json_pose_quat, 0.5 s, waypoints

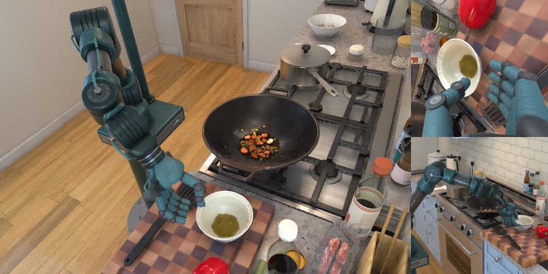R 614 -395 1040, 55 -1 -83, -73 -49 -48, 32, tips 0 -26 144, 35 24 147, 12 24 147, -12 24 147, -35 24 147. Camera 925 -725 1655, -44 61 -66, 86 50 -10
{"arm": {"position": [0.614, -0.395, 1.040], "rotation": [0.141, -0.825, 0.487, -0.251], "gripper": 0.032, "thumb": [0.000, -0.026, 0.144], "index": [0.035, 0.024, 0.147], "middle": [0.012, 0.024, 0.147], "ring": [-0.012, 0.024, 0.147], "little": [-0.035, 0.024, 0.147]}}

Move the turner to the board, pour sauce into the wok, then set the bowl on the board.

{"arm": {"position": [0.587, -0.395, 1.094], "rotation": [0.141, -0.827, 0.483, -0.250], "gripper": 0.036, "thumb": [0.000, -0.028, 0.144], "index": [0.035, 0.026, 0.147], "middle": [0.012, 0.026, 0.147], "ring": [-0.012, 0.026, 0.147], "little": [-0.035, 0.026, 0.147]}}
